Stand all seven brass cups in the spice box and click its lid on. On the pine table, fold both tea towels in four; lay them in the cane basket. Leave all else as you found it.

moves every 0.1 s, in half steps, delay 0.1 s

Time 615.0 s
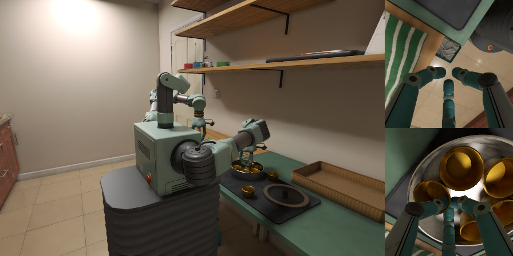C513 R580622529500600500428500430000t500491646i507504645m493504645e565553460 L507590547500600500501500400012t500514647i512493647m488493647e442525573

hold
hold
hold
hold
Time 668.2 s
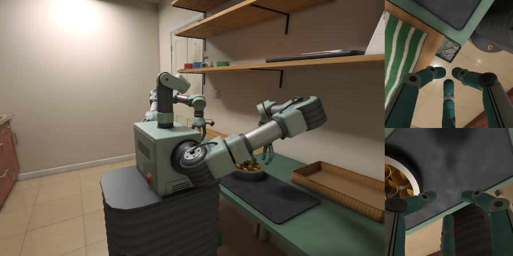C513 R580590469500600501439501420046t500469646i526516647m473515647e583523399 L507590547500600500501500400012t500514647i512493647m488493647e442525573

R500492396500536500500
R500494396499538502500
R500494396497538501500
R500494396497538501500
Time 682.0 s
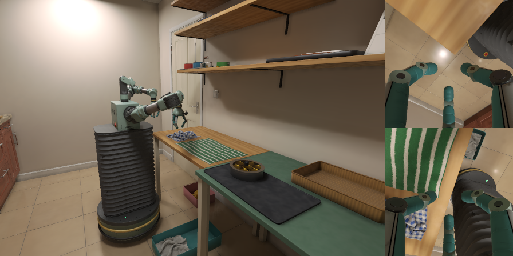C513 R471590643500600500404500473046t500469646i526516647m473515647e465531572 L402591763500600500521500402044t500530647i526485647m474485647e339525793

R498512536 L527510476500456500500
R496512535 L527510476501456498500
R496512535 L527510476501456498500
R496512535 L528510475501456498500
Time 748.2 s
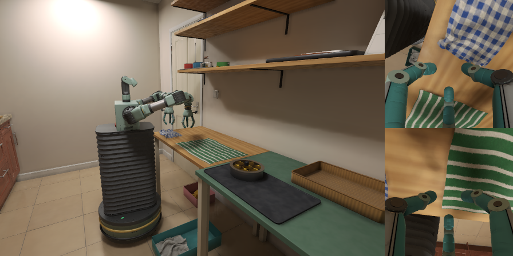C513 R491597670500600500509500400045t500469646i526515647m473515647e471530602 L449597706500600500513500599046t500531646i526484646m473485647e420540769

B508493424
B508492426
B507493429
B506494435
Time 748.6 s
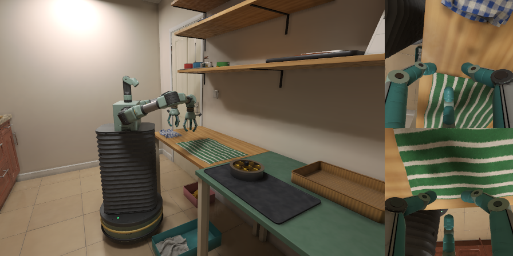C513 R495597638500600501487500401045t500469646i526515647m473515647e460529577 L462597683500600501535499594046t500531646i526484646m473485647e447540751

B506494443
B505495454
B504497466
B502498479
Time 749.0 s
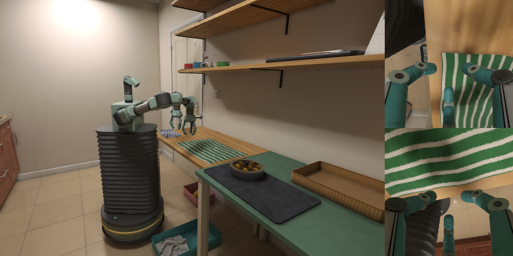C513 R493597617500600501473501404045t500469646i526515647m473515647e450529562 L467597666500600501548499588046t500531646i526484646m473485647e463540736

hold
hold
hold
hold
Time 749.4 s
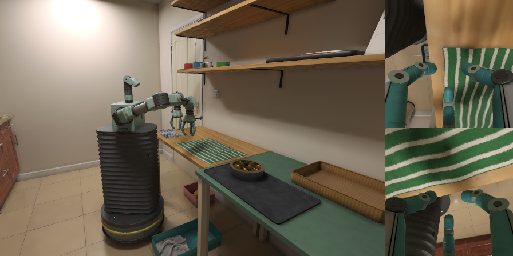C513 R493597616500600500472500404045t500469646i526515647m473515647e449529561 L467597665500600501549499587046t500531646i526484646m473485647e464540734

hold
hold
hold
hold
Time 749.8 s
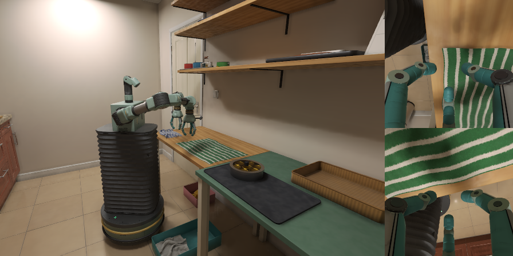C513 R493597616500600500472500404045t500469646i526515647m473515647e449529561 L467597665500600501549499587046t500531646i526484646m473485647e464540734

R494498506500502500500t500501500i499499500m502499500 L506498506t500499500i499501500m502501500
R493498511500504500500t500502500i496498499m504498499 L517498511500498500500t500498500i497502499m504502499
R489498519500506500500t500506498i491495497m508495497 L534498520500496500500t500493498i491505497m509505497
R486500527500508500500t500501500i499500500m501500500 L544500527500494500500t500498499i497502499m503502499
R481502538500512500500i502501501m498501501 L557502534500494500500t500501501i502499501m498499501
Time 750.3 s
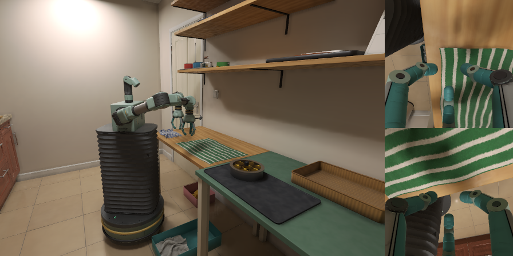C513 R492597618500600500469500405035t500473646i521512645m478512645e450529562 L471597667500600501548500588035t500527645i522487645m478487645e463540737

R479504544500514500500 L567504537500494498500
R477506546500516500500 L575506540500492498500
R476508548500514500500 L577506540500492498500
R476510548500514500500 L575510538500492500500
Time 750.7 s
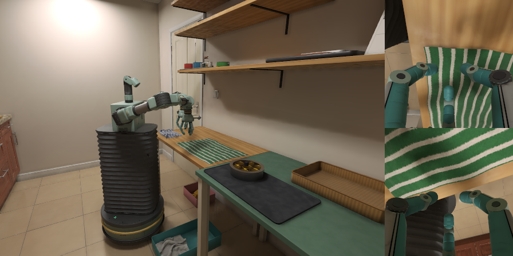C513 R489599625500600500462500408041t500471646i525514647m475514647e452530567 L483599673500600500544500590042t500529647i525486646m475486647e462541740

R476510548500516500500 L573510539500492500500
R476512548500516500500 L573512537500492498500
R476514548500516500500 L573512537500492498500
R474516550500514500500 L573514535500492498500
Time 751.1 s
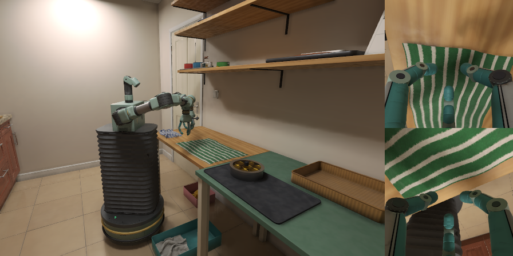C513 R485601634500600500453500412041t500471646i525514647m475514647e454531572 L497601680500600500540500592042t500530647i525485646m475486647e462542741

R474516550500516500500 L571516535500492498500
R474520550500516500500 L571520533500492498500
R474522550500516500500 L569524531500490498500
R474528552500514500500 L568528529500490500500
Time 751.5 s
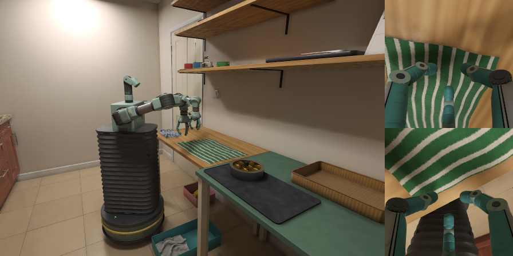C513 R481604643500600500445500416041t500471646i525514647m475514647e457533579 L510604686500600500535500594042t500530647i525485646m475486647e463545739

R474534552500514498500 L568532527500492500500
R474540552500514498500 L568538527500492498500
R474542550502514500500 L568542525502492498500
R474542548502514500500 L560542524502492498500
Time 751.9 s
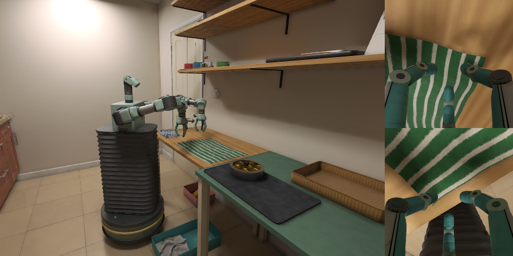C513 R477611652500600499438500422041t500471646i525514647m475514647e459538587 L522611691500600499530501595042t500530647i525485646m475486647e466550734

R477540544502512500500 L554538520502492498500
R479534536500510500500 L543534515500494498500
R482528529500508500500 L535528511500494498500
R486522523500508500500 L527522508
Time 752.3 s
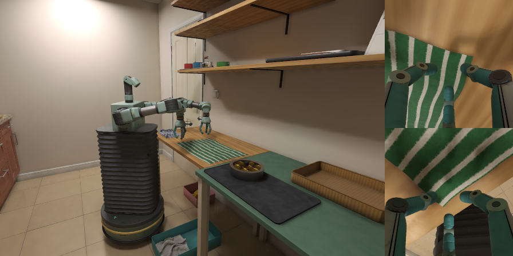C513 R473618659500600500433500426041t500471646i525514647m475514647e461543593 L532618695500600500526500597042t500530647i525485646m475486647e469555727

R489516517 L519514507
R493508509 L508508501500498500500
L502502500
hold
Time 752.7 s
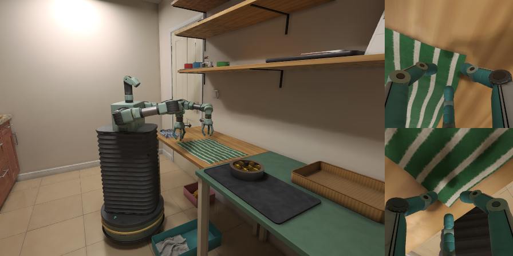C513 R472621662500600500430500428041t500471646i525514647m475514647e462544595 L535621696500600500525500597042t500530647i525485646m475486647e470557723

hold
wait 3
R500498496 L494496498
L494496496
hold
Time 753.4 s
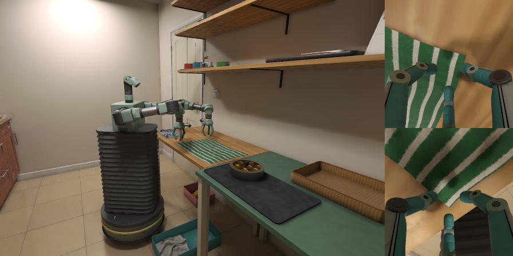C513 R472621662500600500431500428041t500471646i525514647m475514647e462545595 L536621696500600500524500597042t500530647i525485646m475486647e470557723

hold
L496496498
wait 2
R496504498 L496504498
R496512498 L496512498
R496520498 L498520498
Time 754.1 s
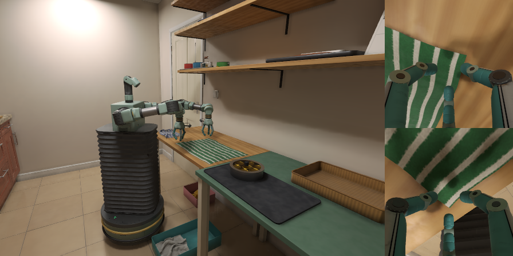C513 R472622662500600500431500428041t500471646i525514647m475514647e462545595 L535621696500600500524500597042t500530647i525485646m475486647e470557723

R498524498 L498524498
R498526498 L498526496
R498526496 L498526496
R496524496 L498522496502500498500
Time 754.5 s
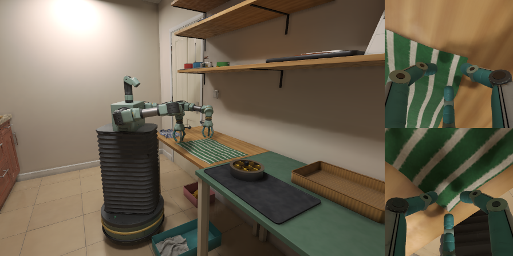C513 R472626662500600500431500428041t500471646i525514647m475514647e462548595 L536626696500600500524500597042t500530647i525485646m475486647e470560722

R496518498 L498518498
R498510498
L496504498
R498500498
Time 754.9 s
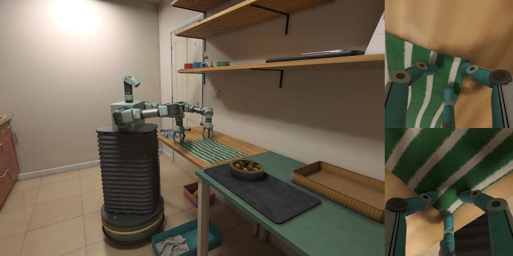C513 R472629662500600500431500428041t500471646i525514647m475514647e463550595 L536629696501600500524500597042t500530647i525485646m475486647e470562722

hold
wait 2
R498500498500502500500 L496498500
R498502498 L496500500
R498504498 L496502500
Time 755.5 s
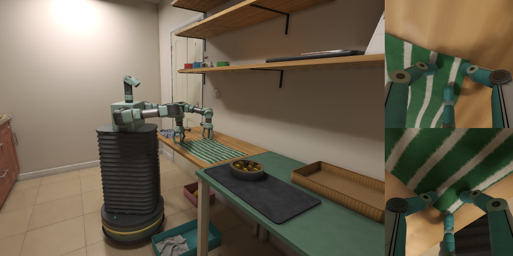C513 R471630662500600500430500428041t500471646i525514647m475514647e463551595 L536630696501600500524500597042t500530647i525485646m475486647e470562722

R498504498 L496504498
R498504498 L496504498
R498504498 L496504498
R498506498 L496502498
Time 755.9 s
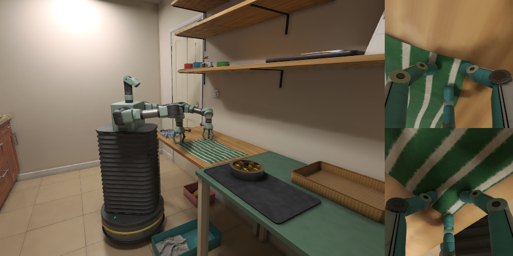C513 R471631662500600500430500429041t500471646i525514647m475514647e463551595 L536631696501600500524500597042t500530647i525485646m475486647e470563722

Ri501501500 L496504498
Rm499501500 Lt500499499
hold
hold
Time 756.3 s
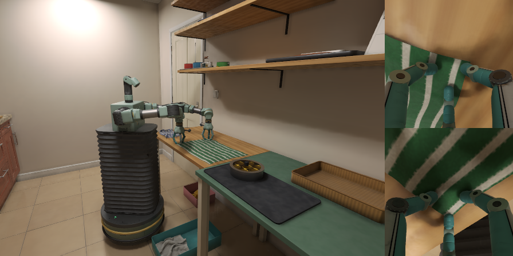C513 R471631662500600500430500429041t500472646i525514646m475514646e463551596 L536631696501600500524500597041t500529646i525486646m475486647e470563722

hold
Rt500503500i497499500m502499500 Lt500497500i497501500m503502500
Rt500504500i496498500m503498500 Li496502500m504502500
R498504498 Lt500496500
Rt500504500i497498500m503498500 Lt500496500i496502500m504502500
Rt500505500i497498500m503498500 Lm504502500
R496504498500500500500i497498501m503498501 Lt500496500i496502500m504502500
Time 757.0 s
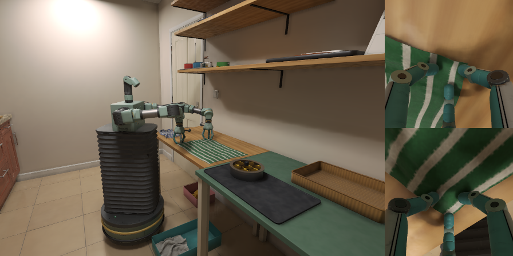C513 R472631662500600500430500429034t500474647i521512646m478513646e463551596 L536631695501600500524500597033t500524646i523487646m479488646e470563721

Rt500499500i497498501m503498501 Lt500496500i496502500m504502500
R496504496t500499500i496498501m503498501 Li500499500m504502500
Ri496498500m504498500 Lt500496501m504502500
Ri495498500m504498500 Lt500496501i501499500m504502500
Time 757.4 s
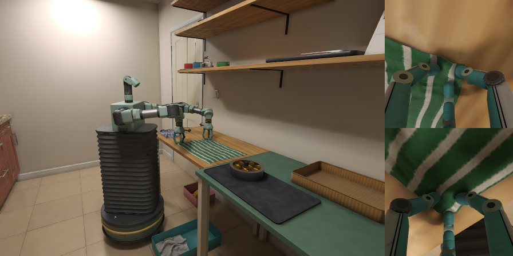C513 R471631662500600500430500429029t500474647i518510647m482510647e463551595 L536631695500600500524500597027t500520646i522487646m483490647e470563721

Ri495498500m504498500 L496504500t500496500m504503500
Ri496498500m504498500 Lt500495500m504503500
Ri496497500m504498500 Lt500495500m504503500
Ri496497500m504498500 Lm504502500
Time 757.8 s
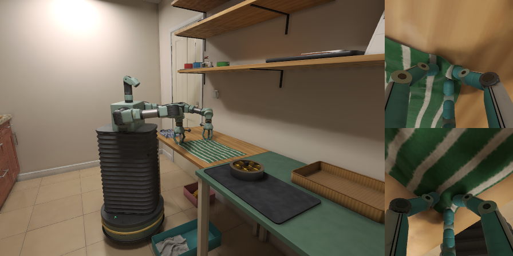C513 R472631662500600500430500429021t500474647i513508646m486508646e463551595 L536631695501600500524500597021t500514646i523487646m487493647e470563722

Ri496498500m504498500 Lt500495500m504502500
Ri496498500m504498500 Lt500495500m504502500
Ri496498500m504498500 Lt500495500m504503500
Ri496498500m504498500 Lt500495500m501501500
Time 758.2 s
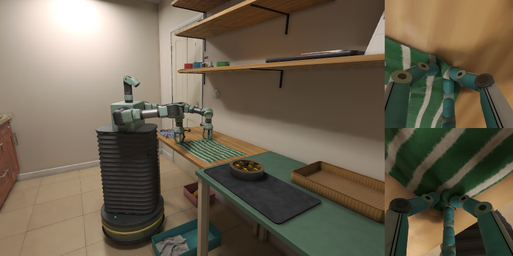C513 R472631662500600500430501429015t500475647i509505646m490505646e463551595 L536631695501600500524500597016t500509647i523486647m490494647e470563722

Ri496498500m504498500 Lt500494497i494504498m507505496
Ri500501500m505498500 Lt500485492i482511492m519511488
Rt500505498i494498497m506498497 Lt500478485i473516484m528517478
R498504498t500514494i483491489m517492489 L496504498t500477484i475514484m530519475
